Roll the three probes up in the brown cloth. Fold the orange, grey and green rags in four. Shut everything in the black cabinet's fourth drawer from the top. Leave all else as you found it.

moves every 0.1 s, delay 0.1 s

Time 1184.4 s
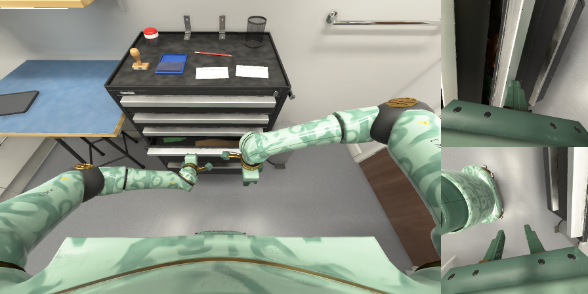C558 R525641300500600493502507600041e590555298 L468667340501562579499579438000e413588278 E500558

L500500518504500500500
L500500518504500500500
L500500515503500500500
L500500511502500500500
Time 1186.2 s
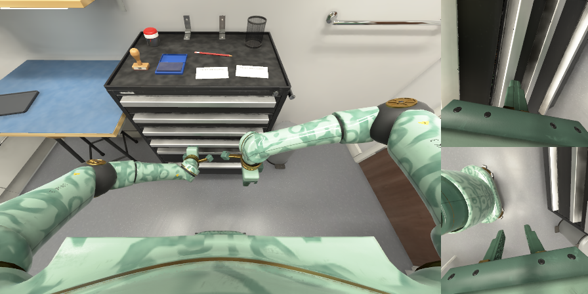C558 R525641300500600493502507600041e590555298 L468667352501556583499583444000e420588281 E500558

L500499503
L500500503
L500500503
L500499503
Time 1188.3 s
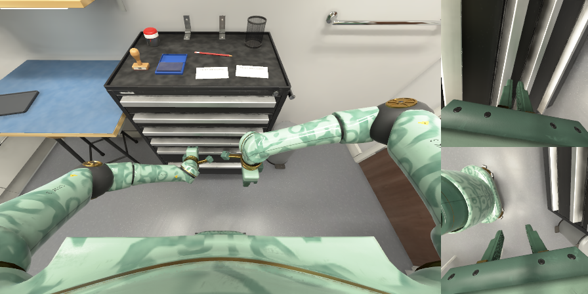C558 R525641300500600493502507600046e590555298 L468666348501557582499582443010e417589280 E500558

R500499500500500500512 L498486459491500500522e476493494
L497483465488500501500
R500500500500500500510 L497481469486500501516
R500500499 L496480473486500500500
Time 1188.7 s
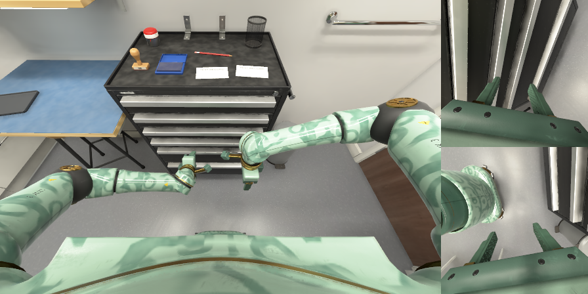C558 R525641300500600493502507600076e590555298 L467660332501567575499575434060e406586277 E500558

R500500499500500500510 L495478475486500500516
L495476478485500500500
R500499500500500500505 L495475481485500500507
L496478487487500501500e490482508
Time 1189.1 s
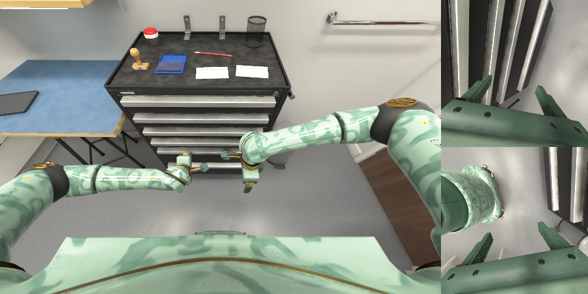C558 R525641300500600492502507600096e590555298 L465651321501580559499559420092e398580276 E500558

L497483491490500501500
L498490496
hold
hold
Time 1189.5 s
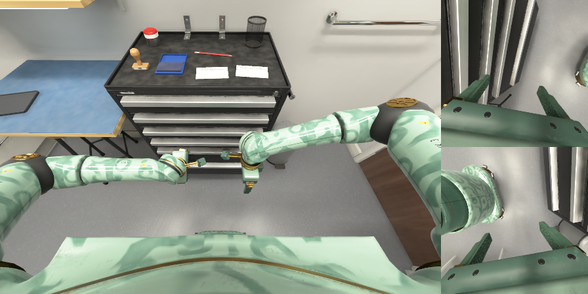C558 R525641300500600492502508600101e590555298 L463644317501588548498548412100e395575278 E500558

hold
hold
hold
hold
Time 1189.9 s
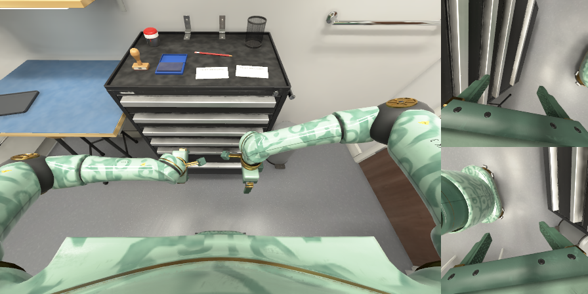C558 R525641300500600492502508600101e590555298 L463644317501588547498547412100e395575279 E500558

hold
hold
hold
hold
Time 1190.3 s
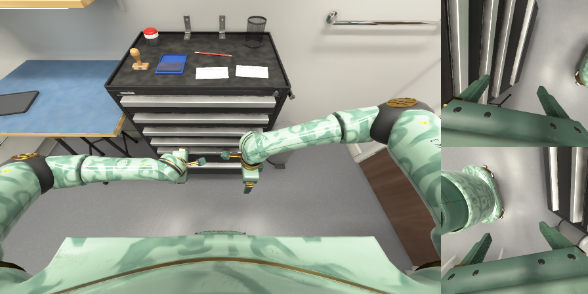C558 R525641300500600492502508600101e590555298 L463644317500588547498547412100e395575279 E500558

done
